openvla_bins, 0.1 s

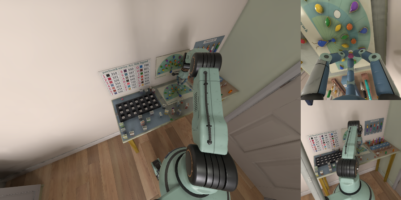R 277 -154 931, -1 60 80, 39 -74 55, 15, tips 0 -15 146, 13 7 146, -14 8 146. Base. Camera 1532, 0 -59 -81

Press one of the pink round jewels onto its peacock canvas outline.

132 132 133 128 128 128 0 128 128 128 128 128 128 128 128 128 128 128 128
